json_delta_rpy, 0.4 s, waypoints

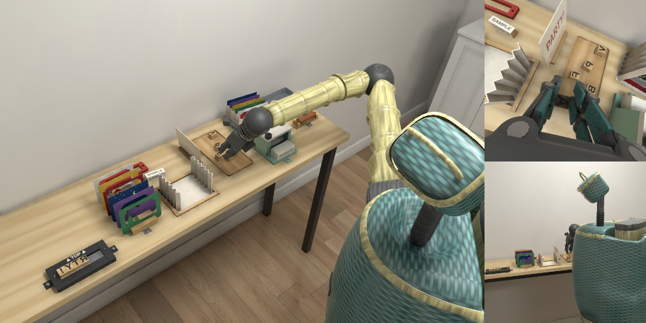R 595 -470 105, 44 -27 -85, -52 -85 0, 25. Base. Camera 327 723 1179, 13 -72 -68, -97 -23 6

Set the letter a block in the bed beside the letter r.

{"arm": {"position": {"x": 36.5, "y": 58.5, "z": 70.3}, "rotation": {"roll": -0.2, "pitch": 0.4, "yaw": 10.0}, "grip": 0.18}}
